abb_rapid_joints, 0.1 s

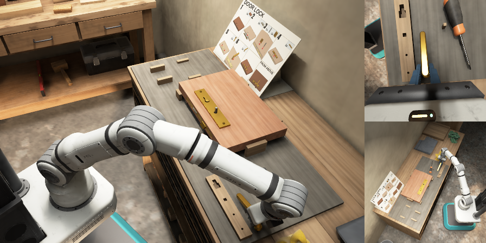R joints 67 45 65 15 84 -136, 351 -549 50, 14 31 -94, 91 -42 0, 18. Torso joints 368. Camera -129 -703 886, 52 49 -70, 68 -73 0
MoveAbsJ [67.2,45.1,65.3,14.6,83.5,-136.0], vmax, fine, tool0;
g_MoveTo 18.3;
Set_torso [367.8];

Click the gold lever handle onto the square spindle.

MoveAbsJ [66.9,44.2,65.4,14.9,84.0,-134.6], vmax, fine, tool0;
g_MoveTo 0.0;
